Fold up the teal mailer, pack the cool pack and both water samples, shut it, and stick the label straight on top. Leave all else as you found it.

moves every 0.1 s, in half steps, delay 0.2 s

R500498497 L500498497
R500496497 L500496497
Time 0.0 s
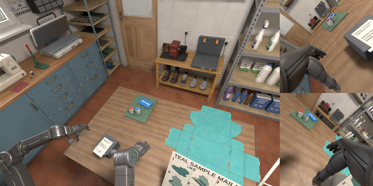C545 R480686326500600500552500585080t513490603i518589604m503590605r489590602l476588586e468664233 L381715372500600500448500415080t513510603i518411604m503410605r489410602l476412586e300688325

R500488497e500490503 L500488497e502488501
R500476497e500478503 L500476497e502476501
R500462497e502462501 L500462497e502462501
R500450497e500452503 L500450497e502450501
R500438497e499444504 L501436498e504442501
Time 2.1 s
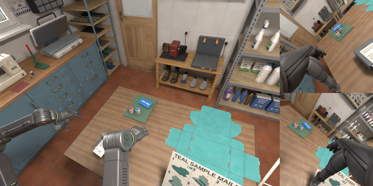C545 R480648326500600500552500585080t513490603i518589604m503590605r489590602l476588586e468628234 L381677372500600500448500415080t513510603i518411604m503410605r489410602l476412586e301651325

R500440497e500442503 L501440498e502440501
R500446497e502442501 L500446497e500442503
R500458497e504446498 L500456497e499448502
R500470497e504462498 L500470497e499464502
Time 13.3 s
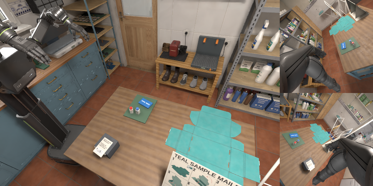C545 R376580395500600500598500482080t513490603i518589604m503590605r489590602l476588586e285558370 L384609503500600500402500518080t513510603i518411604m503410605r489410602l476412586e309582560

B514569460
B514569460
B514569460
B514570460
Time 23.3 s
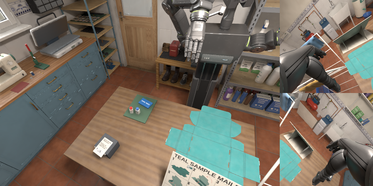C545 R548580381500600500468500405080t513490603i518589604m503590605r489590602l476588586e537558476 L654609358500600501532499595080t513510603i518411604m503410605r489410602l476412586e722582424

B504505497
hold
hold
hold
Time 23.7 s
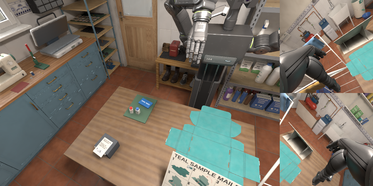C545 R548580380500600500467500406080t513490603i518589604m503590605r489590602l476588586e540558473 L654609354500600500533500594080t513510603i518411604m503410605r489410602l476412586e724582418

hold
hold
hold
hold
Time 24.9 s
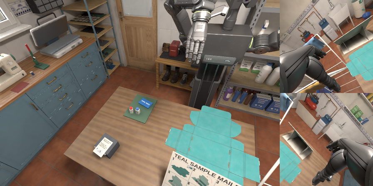C545 R548580380500600500467500406080t513490603i518589604m503590605r489590602l476588586e540558473 L654609354501600500533500594080t513510603i518411604m503410605r489410602l476412586e723582417

L467546470491502496500e481528458
L462556464488502496500e479538452
L455564461485502496500e475546446
L449574459483504500500e473558442
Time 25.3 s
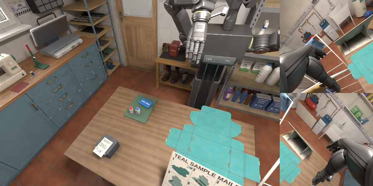C545 R548580380500600500467500406080t513490603i518589604m503590605r489590602l476588586e540558473 L650615350503600496534502594080t513510603i518411604m503410605r489410602l476412586e721584413

L441584458483506502500e473570440
L437590460481506506500e473584440
L434598465480506510500e473596442
L433602469479504514500e474606448
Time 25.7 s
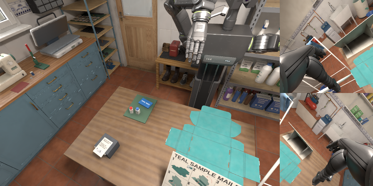C545 R548580380500600500467500406080t513490603i518589604m503590605r489590602l476588586e540558473 L642626343503599488536510593080t513510603i518411604m503410605r489410602l476412586e717592404

L435604473480504520500e480618457
L438606479480502523500e481626466
Re500502497 L446606485480500527500e485636476
L457606490480498530500e487642490
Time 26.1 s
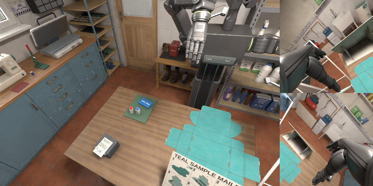C545 R548580380500600500467500406080t513490603i518589604m503590605r489590602l476588586e540558473 L631642337496598478537522590080t513510603i518411604m503410605r489410602l476412586e713607396

L469602494480494533500e494646505
L483600500482490531500e500644520
L496602502481490528500e503640532
L506608502479490524500e506636545
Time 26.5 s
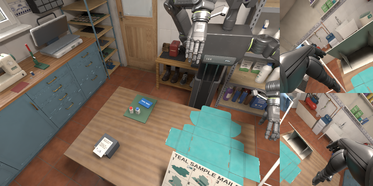C545 R548580380500600500467500406080t513490603i518589604m503590605r489590602l476588586e540558473 L623658335482593469531536588080t513510603i518411604m503410605r489410602l476412586e711628393

L514616505480494517500e508632556
L523624510477496510500e508624566
L531628518478498503500e509614574
L537626528480500497500e510602580
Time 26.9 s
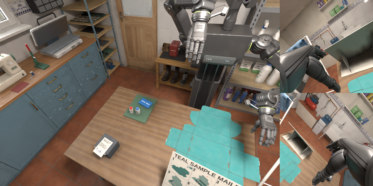C545 R548580380500600500467500406080t513490603i518589604m503590605r489590602l476588586e540558473 L624675334472587459523547585080t513510603i518411604m503410605r489410602l476412586e712649399

L541620536482500494500e511590581
L543612540486500492500e513578580
L543602543488500489500e512564577
L540592543491500488500e511552571
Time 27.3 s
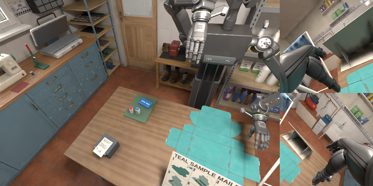C545 R548580380500600500467500406080t513490603i518589604m503590605r489590602l476588586e540558473 L629694338473582450523556580080t513510603i518411604m503410605r489410602l476412586e714665411

L540578540491502488500e510540563
L532564537494502491500e509530552
L526548529496502492500e507522540
L518534523
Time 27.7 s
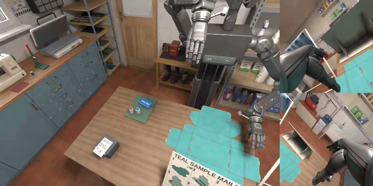C545 R548580380500600500467500406080t513490603i518589604m503590605r489590602l476588586e540558473 L636708343477581446526559577080t513510603i518411604m503410605r489410602l476412586e717674422

hold
L504508508500500497500
hold
hold
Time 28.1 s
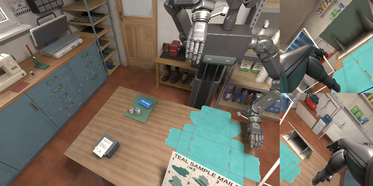C545 R548580380500600500467500406080t513490603i518589604m503590605r489590602l476588586e540558473 L639713347479581445528559576080t513510603i518411604m503410605r489410602l476412586e718677428

hold
hold
hold
L500498503
L502496504
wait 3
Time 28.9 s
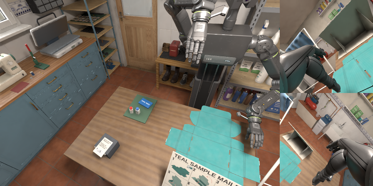C545 R548580380500600500467500406080t513490603i518589604m503590605r489590602l476588586e540558473 L639713347479581445529559576080t513510603i518411604m503410605r489410602l476412586e718677428

hold
R502502501
R511508496499498494500
R528518486498498483500
R549530475497496470500
R571542466497496455500e473534460 L499500502
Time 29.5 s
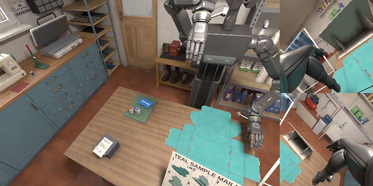C545 R549580379501600500467500406080t513490603i518589604m503590605r489590602l476588586e540558473 L639713347479581445529559576080t513510603i518411604m503410605r489410602l476412586e718677428

R591548459496496439500e463546449
R609550455499498422500e456560442
R623544457501502406500e450574437
R629534462509506389500e447588435
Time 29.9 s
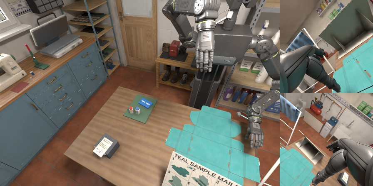C545 R561587373524597498470506405080t513490603i518589604m503590605r489590602l476588586e537562468 L639713347479581445529559576080t513510603i518411604m503410605r489410602l476412586e718677428

R624516468515512374500e441604435
R608494474525516361500e439620439
R582476474535522351500e439636441
R554470471548526343500e445648446
